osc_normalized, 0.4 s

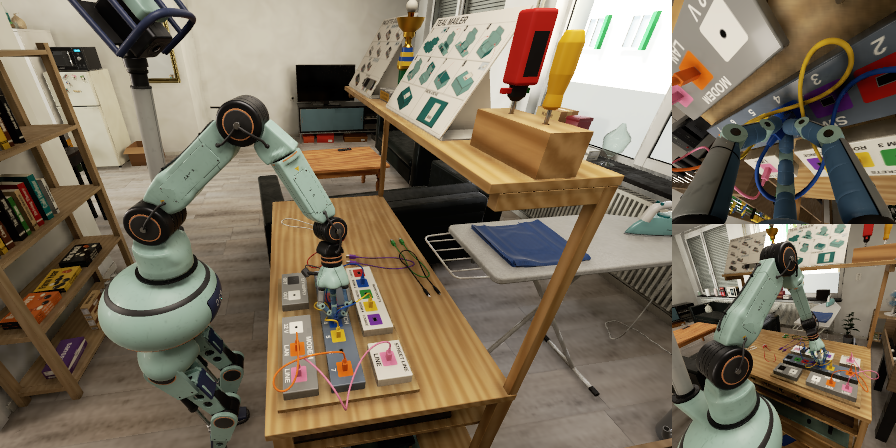R 456 -165 898, 0 -32 -95, 91 40 -13, 6, tips 0 -11 147, 6 4 145, -11 10 147. Base. Camera 351 -819 1580, 14 85 -50, 99 -16 0

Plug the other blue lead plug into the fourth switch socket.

[0.001, 0.003, -0.003, -0.009, -0.004, 0.000, 1.00, 0.000, 0.004, 0.000, -0.009, -0.007, -0.004, 0.011, -0.006, -0.003, 0.000, 0.000, 0.000]
